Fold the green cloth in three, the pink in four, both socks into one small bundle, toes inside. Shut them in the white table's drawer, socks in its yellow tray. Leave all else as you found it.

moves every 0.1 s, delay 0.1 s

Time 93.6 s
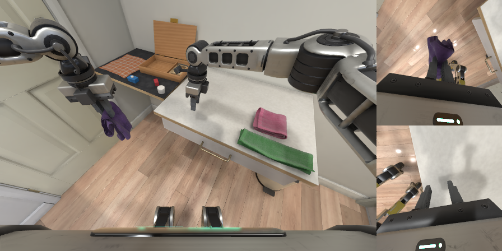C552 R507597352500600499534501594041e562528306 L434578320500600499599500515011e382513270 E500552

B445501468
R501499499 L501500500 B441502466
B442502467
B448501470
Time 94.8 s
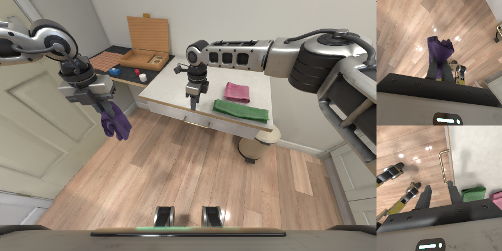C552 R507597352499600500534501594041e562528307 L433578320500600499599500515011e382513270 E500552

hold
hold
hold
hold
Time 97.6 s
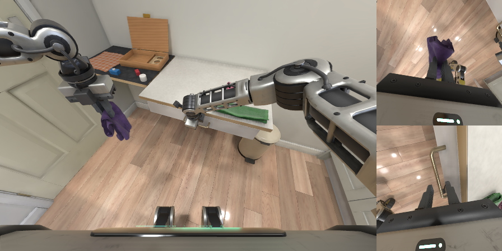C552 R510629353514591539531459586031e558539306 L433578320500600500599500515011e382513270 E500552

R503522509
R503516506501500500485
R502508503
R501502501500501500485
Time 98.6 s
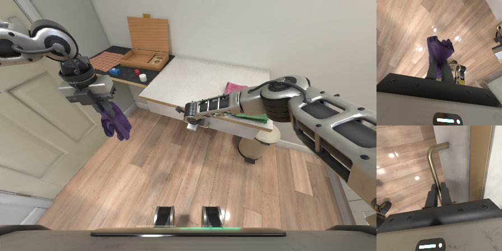C552 R512638357515591540530458585010e555547304 L433578320500600500599500515011e382513270 E500552

R487500465
R481500449497500501500
R479500443495500502500e498496501
R479501443492500503500e496497501
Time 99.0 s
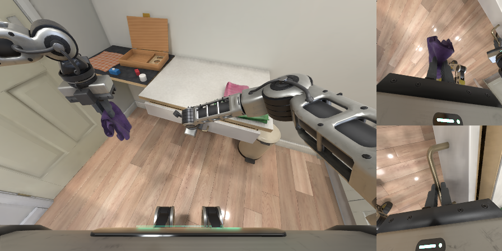C552 R509638348515590542530456584010e556546304 L433578320500600499599500515011e382513270 E500552

R478501442490500503500
R478501441489500504500
R478501440489500504500
R478501441489501504500e494506498
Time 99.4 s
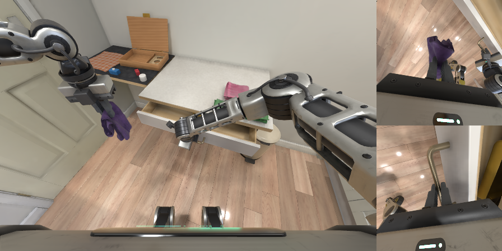C552 R502638329512593534531464588010e554545304 L433578320500600499599500515011e382513270 E500552

R478501440489501504500e490506498
R478502440489500504500e490507498
R478502439489500504500
R478502440489500504500
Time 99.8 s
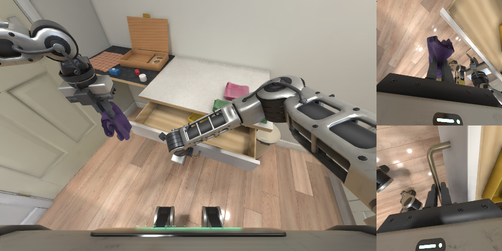C552 R495638311509596525532474591010e551547304 L433578320500600499599500515011e382513270 E500552

R478502439489500505500
R478502441489500505500
R479502444489500505500
R481502449489500505500e489512494
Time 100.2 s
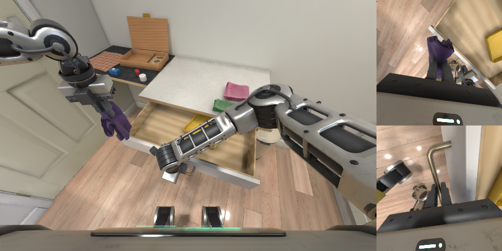C552 R489638292506599515533484593010e547551302 L433578320500600499599500515011e382513270 E500552

R484502457489500505500
R487502466489501505500
R491502476
hold
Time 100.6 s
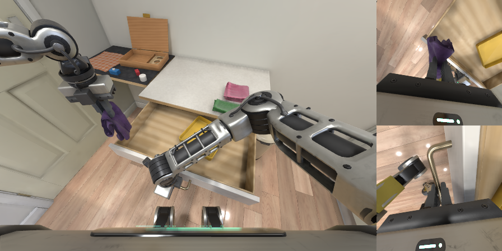C552 R484638279503600505533495594010e544555301 L433578320500600499599500515011e382513270 E500552

hold
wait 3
R497501493498500501518
R500499498500500500500
R502497504
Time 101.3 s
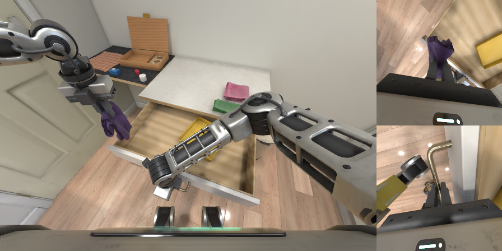C552 R483638277502600502533497594021e544555301 L433578320500600499599500515011e382513270 E500552

R502495504
R500489501
R500479500
R500465501
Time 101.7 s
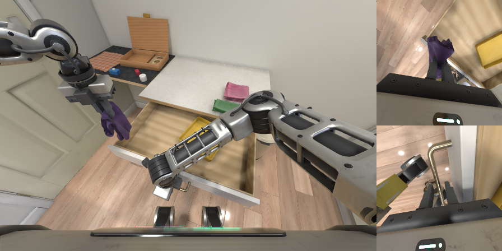C552 R484635278502600503533496594028e545554301 L433578320500600500599500515011e382513270 E500552

R501453502500501500500e505472509
R506446507501505501500e513466510
R513445513502510502500
R525454525503514503500
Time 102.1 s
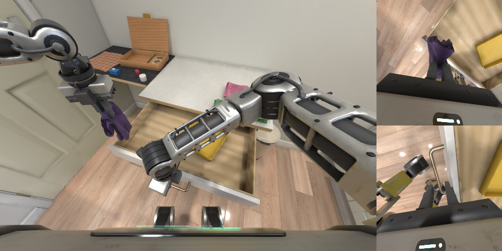C552 R485616279502600504536496593028e548543305 L434578320500600500599500515011e382513270 E500552

R536467535503516503503
R543480543503517504500
R545490545504518504507
R546495546504518503500
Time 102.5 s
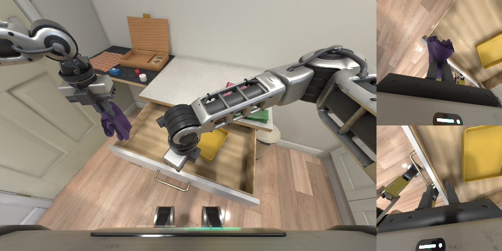C552 R499601293498600509556494582031e569533305 L433578320500600500599500515011e382513270 E500552

R546496546504517503504
R547495546503517504500
R547495545503517504504e542492477
R546495546504517503500
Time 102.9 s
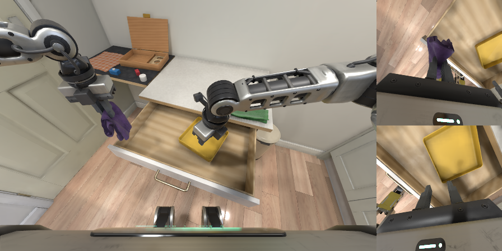C552 R518599313495599515576494565039e592531297 L433578320500600500599500515011e382513270 E500552

R546496546504517503505
R546496545504517504500
R547495545504517504504
R547495546504516503500
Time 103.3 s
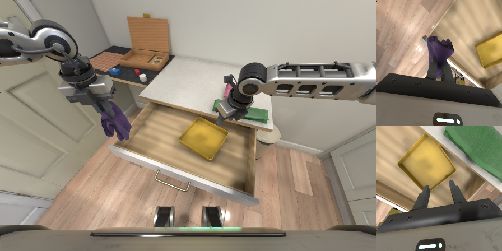C552 R538597332494598521590496543048e605530288 L433578320500600500599500515011e382513270 E500552

R546495546504517503500
R546496546504517504500e506499494
R545497547504517504500e500499500
R542499549504517503500
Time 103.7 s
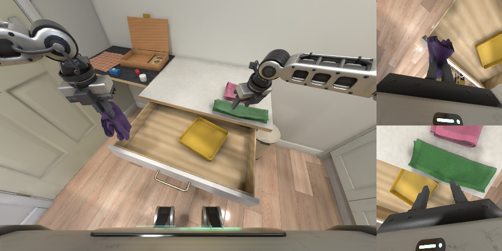C552 R558595352495596528598500520052e609530284 L433578320500600500599500515011e382513270 E500552

R537502551504517503503
R531505550504517504500
R525507547504517504500
R518508541504517503500
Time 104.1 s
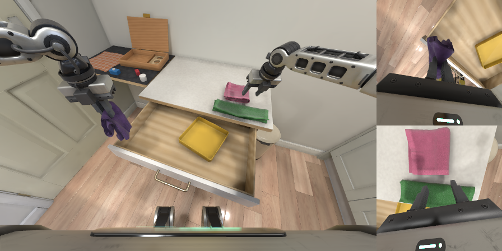C552 R575596373497594534600505494055e604532289 L433578320500600500599500515011e382513270 E500552

R512508534504516503500
R508507525503511502500
R505505517502506501500
R501502509501503501500
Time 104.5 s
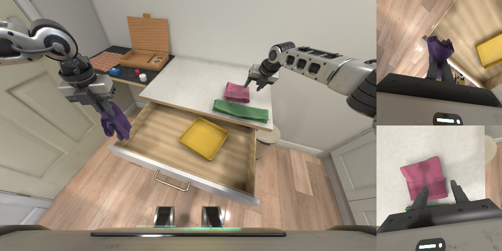C552 R582599388501592538596510473055e592536297 L433578320500600500599500515011e382513270 E500552

hold
R499500501
hold
hold
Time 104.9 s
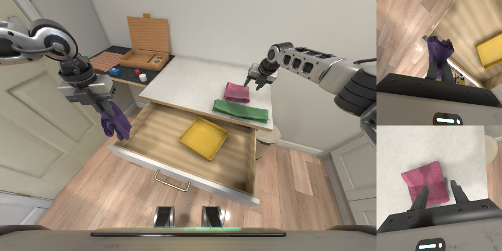C552 R582599390501592539595512471055e589537298 L433578320500600500599500515011e382513270 E500552

hold
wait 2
R500500501
hold
hold
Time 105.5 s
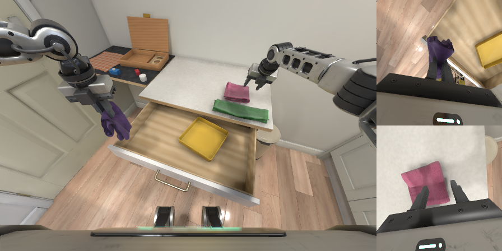C552 R582599391501592539595512471055e589537298 L433578320500600500599500515011e382513270 E500552

hold
R499506501501500499500 L510501502501503500500
R499513502 L522503506502507501500
R500521504501500500500 L537506509503509501500
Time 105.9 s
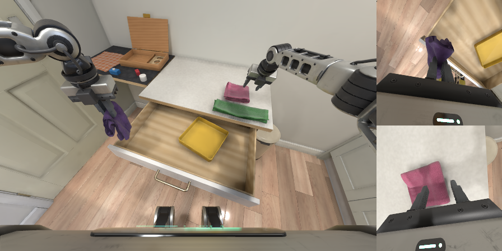C552 R582601391502592540595511471055e589538298 L436578321500600501599500512011e383513271 E500552

R501524504502500500500 L548508512503508501500
R500522504502500499500 L556509514503508501500e539493539
R501518503 L560509515503508500500e546495539
R500512502501500500500 L561510515502509500500e549499536
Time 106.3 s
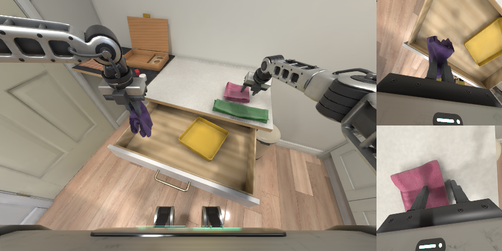C552 R582610393502591541595511471055e584543299 L457582326498600505600502499011e395510286 E500552

R499507501501500500486 L562510515502509500500
R497504501 L562509514503509500500
R495503502500500500487 L561510514504509500500
R492503503 L561512515503509500500
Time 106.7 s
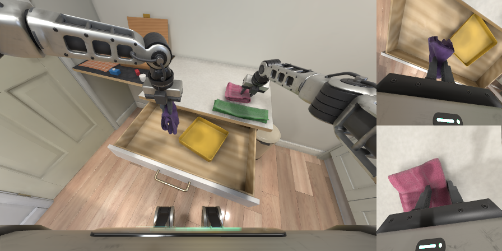C552 R581613393502590543595512471029e582545300 L483586332498600508599503487011e418511300 E500552

R493504502499500500490 L559516516503509501500
R491503502499500500490 L551528515503509501500
R492504502499500499491 L540542513503508500500
R494504501499500499491 L523552510503507500500
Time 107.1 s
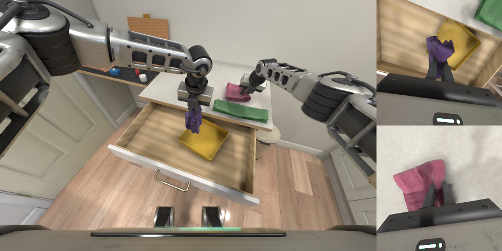C552 R578613395502591542595512471014e578545301 L507596338498599512597505475011e442518306 E500552

R496504500500500500493 L509555507503507500500
R498504499500500500493 L500550504
R499505499499499500494 L497542502
R499505499499500500494 L502532500501500502500
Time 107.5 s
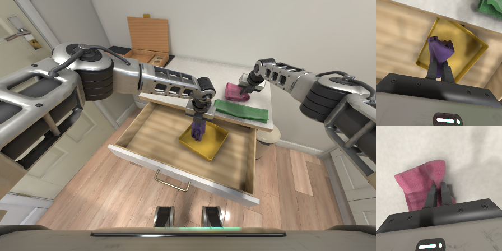C552 R577612395502590543595511471011e578545302 L511617340499599515595506468011e451532306 E500552

R499505499499500500495 L509525497501500505500
L515520495502500506500
L516519495502500506500
L517518495502500505500
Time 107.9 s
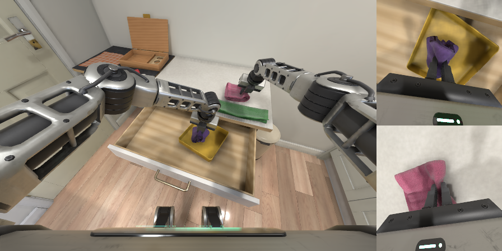C552 R577612395502590543595511471011e577545302 L516628339493598517594512469011e459540304 E500552

L518517494502500505500e530520487
L518516494502499506500e528523482
L518514494502499505500e527523481
L515511495503501502500e519516487
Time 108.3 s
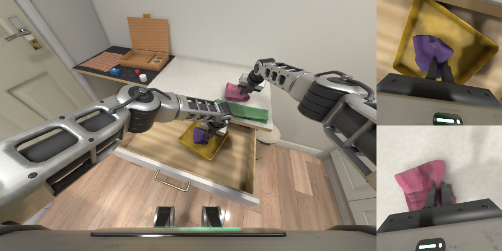C552 R577612395502590543595511471011e577545302 L523635336485597519593521471011e472549299 E500552

L510508496503502500529e508509493
L505505498502501499500
hold
L500499501500500500500
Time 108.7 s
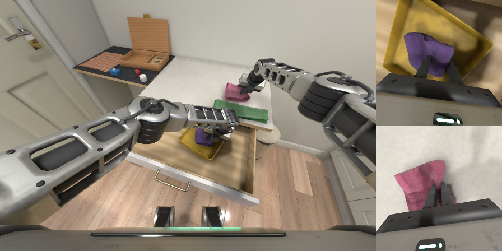C552 R577613395502590543595511471011e577545302 L527637335484596523593523471040e477553294 E500552

L500498501500500501500
L500498501
hold
hold
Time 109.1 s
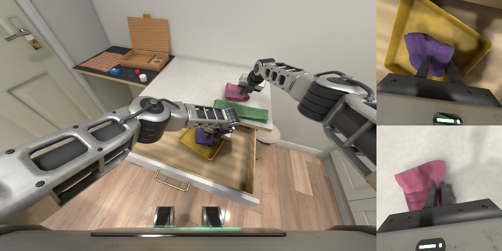C552 R577613395502590543595511471011e577545302 L527637335483596523593524471040e478553294 E500552

hold
hold
hold
L500501501
hold
L500501501
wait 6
R497495499 L503491499
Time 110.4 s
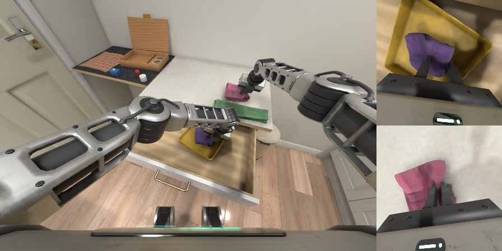C552 R577613395502590543595511471011e577545302 L527637335483596523593523471040e477553294 E500552

R495483500499500499500 L506479497
R493466502498500499500e505478502 L509464494
R489450503499501499500e505470505 L512452491
R482443501499501499500e504468504 L514444490
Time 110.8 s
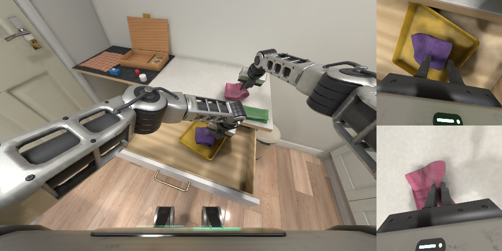C552 R574602396503591541595510471011e579541302 L530625333483596523593523471040e476548297 E500552

R473445498499500499500 L511442489
R460455494499500499500 L494446491
R448468489499500498500 L474454494
R440482485 L454471499499500500500
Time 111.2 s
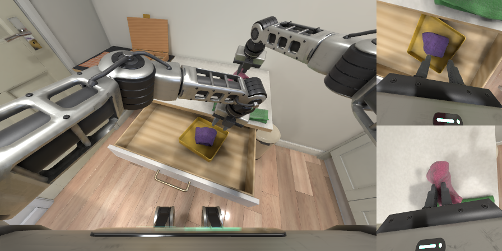C552 R561581394505591540595508471011e580529303 L530602329483596523593523470040e473533301 E500552

R439492483499501499500e481490506 L442488502498500499500
R438498482499501499500e475492507 L436497503497499498500
R437499481499500499500e470492507 L435499503497499498500
R437499481499500499500 L436499503497500499500
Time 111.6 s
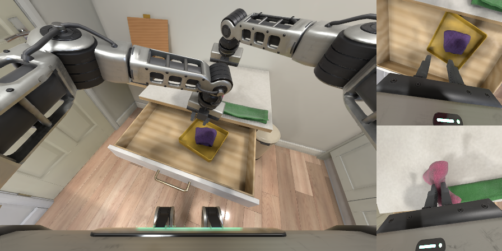C552 R534578386507592539595506470011e572524305 L506596329485597521593520470040e449526306 E500552

R438499481499500499500 L437498503496500499500
R438498482499501499500 L436498502496500498500
R438499481498501498500 L436498502497500498500
R438498481 L437498502497500498500
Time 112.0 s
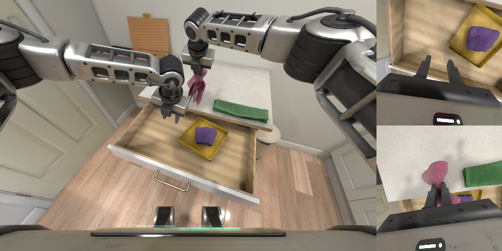C552 R508577378509592538595504469011e556522307 L479594330488598516594516469040e421523303 E500552

R438498482e446500491 L438498503497500498500
R438499482500499500500e443500486 L438498503497500498500
R438501481502498502500 L437497502496500499500
R439508481506496507500 L437497502496500499500
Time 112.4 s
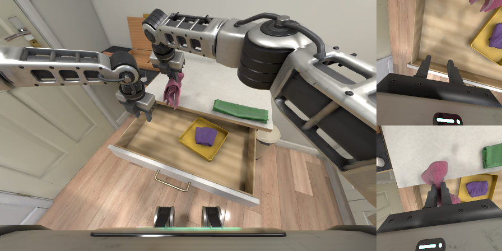C552 R481577370509592537595503470011e533523303 L452594331492599512594512468040e399523291 E500552

R443518483510494512500 L437497503497500498500
R454535487510494513500 L438497503497500498500
R465549490507494511500e498526498 L438497503497500498500
R477556493505495509500e499529497 L440498503497500498500e482499474
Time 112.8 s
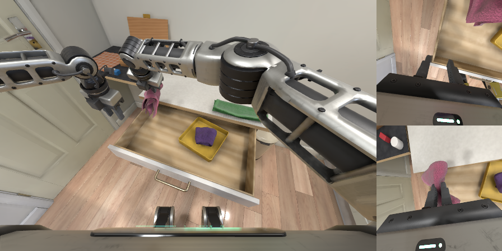C552 R459588364492587548595520478011e525529300 L425592332495600507594507468040e384524276 E500552

R487555496505496508500e501531497 L444498502497500499500
R492548497504496507500e502529496 L453497501497500499500
R495541499503497506500e500525495 L461499501497500498500
R500535498 L471499501497500498500
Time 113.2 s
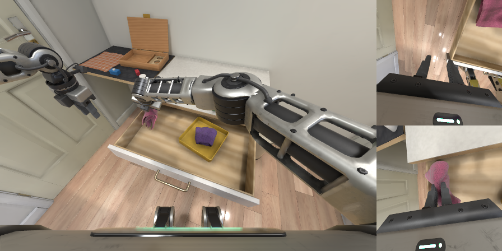C552 R453609362480583553594532486010e524542298 L403591333498600503595503468040e378524266 E500552

R507531497499500501500 L480499500497500499500
R515526495496502497500 L490499500
R522522493493504493500
R525519491491504491500 L500500500500500500500
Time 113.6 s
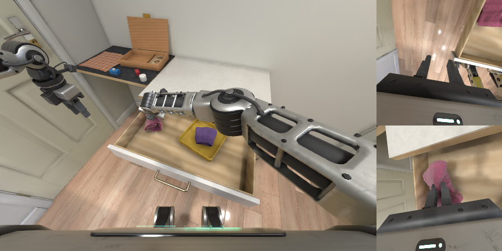C552 R457622360482585550594530483010e524549296 L396591333500600500595500468040e377524264 E500552

R527516490490504490500
R528517490492504491500
R527518491495503494500
R525519491498501498500
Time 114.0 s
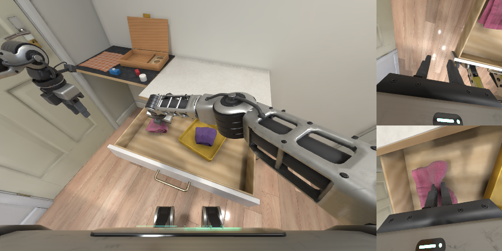C552 R469629356496591541596516476010e526552296 L396591333500600500595500468040e377524265 E500552

R522520492500500501500e526503508
R517518494501499503500e523502506
R511513496502498504525
R505506497
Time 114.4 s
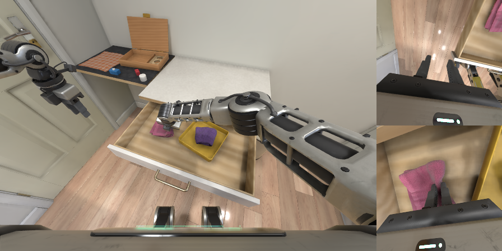C552 R477637353493591541595518476010e536553300 L396591333500600500595500468040e377525264 E500552

R501502499500500501500
R500498500
R500497500
hold
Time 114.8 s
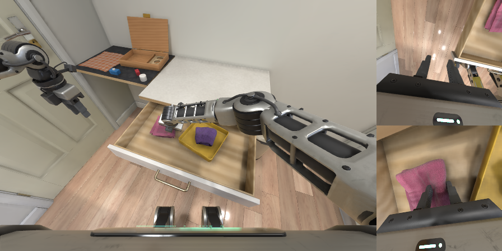C552 R478638353491590542595520477036e539554300 L396591333500600500595500468040e377524265 E500552

hold
hold
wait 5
R501490498 L509500502
R503479495 L520500504
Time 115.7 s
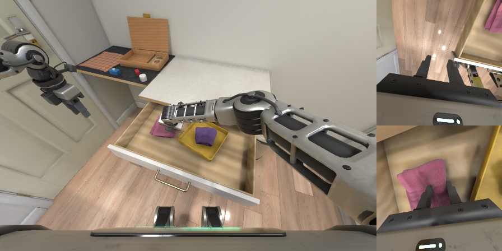C552 R478637353491590542595520477035e539554300 L396591333500600500595500468040e377524265 E500552

R506464492 L534501507
R508453488e525467512 L545501510
R509444486499500500500e525460511 L554501513501500499500
R511441485497500500500e525459508 L560502514502500498500
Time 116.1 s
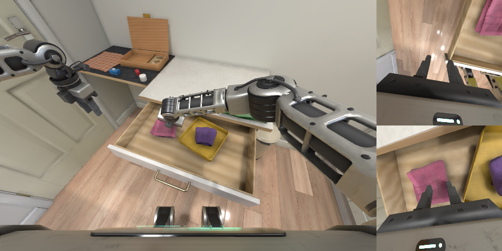C552 R480623349491590542595520477035e547544305 L409591336500600500595500468040e381524271 E500552

R518442486496501500500e531463504 L562503514504500497500
R528448488495501501503e538468501 L562502514506501496500
R544466493494500501500e548477496 L561501515507501495500
R557484499494500501500e555487491 L561502515506501495500
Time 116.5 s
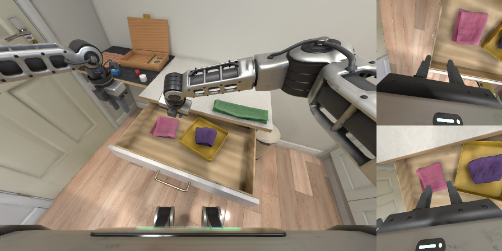C552 R487600344490592538595520476038e560529307 L435593342503600505594498467040e390524283 E500552

R564497503494501501500e557494486 L562502516506501495500
R565502504494501501503 L562501516506501496503
R564505504494501500500 L561501515507501496500
R564507505494501500500 L562501515507501495500
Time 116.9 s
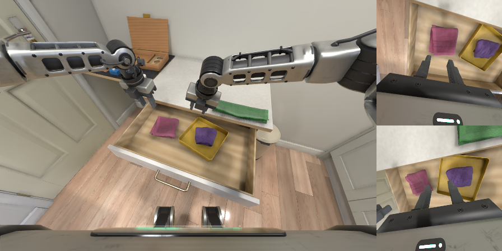C552 R513596344489595530594520474041e584525301 L461593349510599514594495466043e403525294 E500552

R564506505494500501500e541502475 L561501515506501495500
R564505505495500501504e537501474 L561501515506500495500
R564504505495501500500e532501474 L562501515506500495500
R564505505495501500500e527503476 L562501515507501495500e548504513
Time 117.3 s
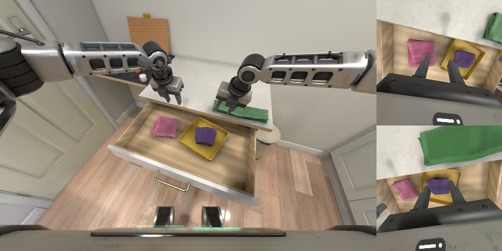C552 R540598346488597523594519472045e602526291 L488593355517596522593492464043e420527303 E500552

R564505505494501501500e523503477 L561503516507501496500
R564505505494500501500 L559504517507501496500
R560505504495500500500 L555509517506501495500
R554504504495500500500 L548511518506501495500
